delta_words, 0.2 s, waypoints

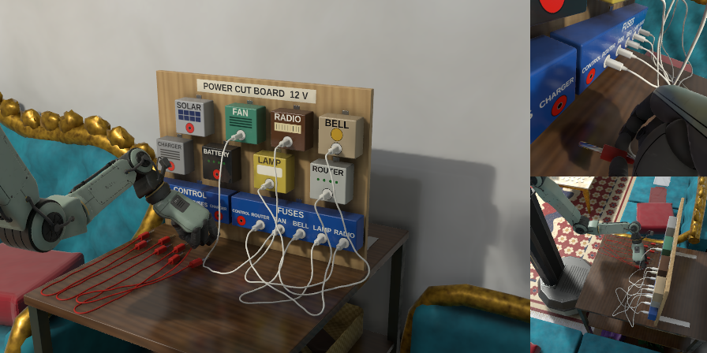R -173 655 1490, 10 94 34, 89 7 -45, 0, tips 22 43 129, 25 71 132, 8 53 76, -14 51 67. Base. Camera 694, 0 31 95, 100 1 0

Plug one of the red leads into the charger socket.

R left 45 up 78 away 15 tipaway 0t503521488i503479487m500501499r500502499
